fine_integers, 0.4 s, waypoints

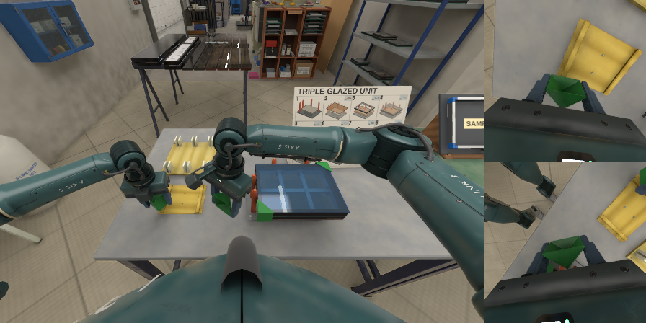R 358 46 137, -13 11 -98, 61 79 1, 57. L 416 269 59, 3 1 -100, 18 -98 0, 58. Base. Head 0 45. Camera 111 0 548, 71 0 -71, 0 -100 0
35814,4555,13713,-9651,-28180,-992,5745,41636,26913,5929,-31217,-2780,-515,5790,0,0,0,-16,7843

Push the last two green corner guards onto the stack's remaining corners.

34964,-6122,17923,-15737,-25410,-1406,4590,43859,21937,7583,-31118,4232,-491,4567,0,-1,0,-14,7835
